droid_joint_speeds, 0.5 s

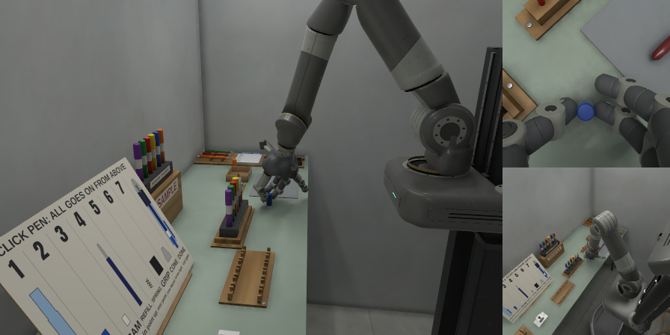R joints 0 28 -22 134 1 -1 117, 485 -207 38, 26 -27 -93, -72 -70 0, 16, tips 0 -21 176, 30 17 177, 0 18 178, -30 124 157. Torso joints 777. Base. Camera 365 950 522, 15 -94 -32, -99 -15 -1

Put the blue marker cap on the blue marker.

[-0.10, -0.22, -0.10, 0.01, -0.11, 0.22, -0.14, 1.00, 0.000, 0.017, -0.006, 0.000, -0.016, -0.004, 0.000, -0.019, -0.006, 0.000, -0.025, 0.019, 0.000, 0.000, 0.000, 0.000]
